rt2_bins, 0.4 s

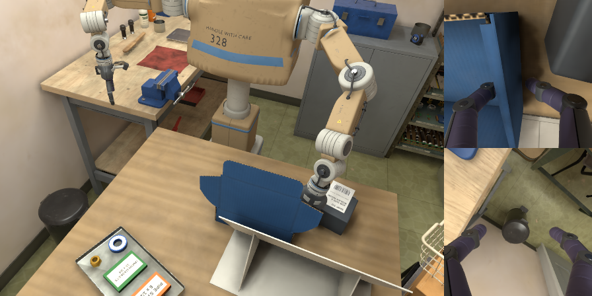R 253 -474 121, 0 0 -100, 82 57 0, 84, tips 0 -50 146, 0 50 147. L 506 376 30, 15 -17 -97, 2 99 -17, 21, tips 0 18 145, 0 -20 146. Base. Camera 1158 335 887, -69 -24 -68, -36 93 4

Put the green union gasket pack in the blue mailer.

0 128 128 128 128 128 128 85 128 128 128 128 128 128 128 128 132 128 128 128 198 128 128 128 128 129 128 128 128 128
